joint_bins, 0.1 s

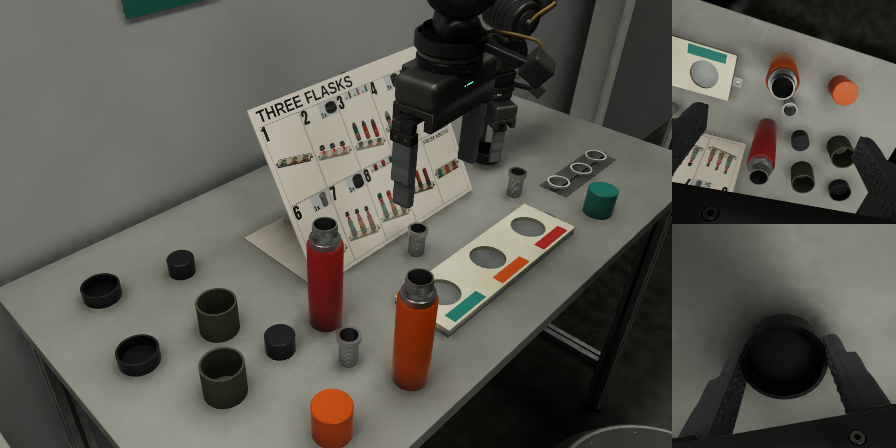R joints 93 24 -126 84 -56 6 106, 565 -250 29, 0 0 -100, -71 70 0, 59. L joints 142 49 -130 118 -78 29 139, 440 379 335, 0 0 -100, 20 98 0, 110. Torso joints 758. Base. Camera 234 941 687, 41 -70 -58, -86 -51 0

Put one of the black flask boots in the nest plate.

138 129 128 137 124 132 135 122 129 128 128 127 127 129 127 255 126 128 128 128
